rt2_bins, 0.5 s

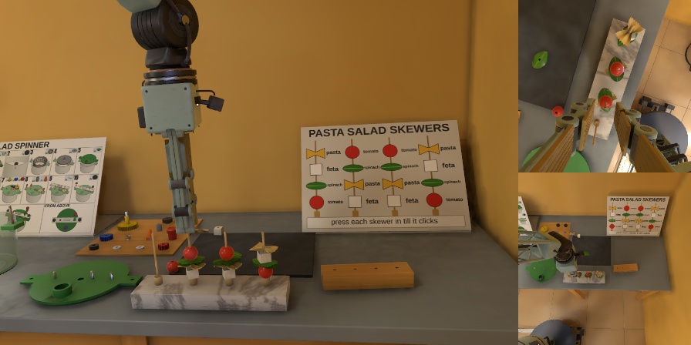R 591 258 168, 1 0 -100, -40 -92 0, 34. Base. Camera 405 -496 404, 40 89 -21, 90 -42 -6

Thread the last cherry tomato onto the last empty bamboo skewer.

0 124 190 111 128 128 128 197 128 128 128
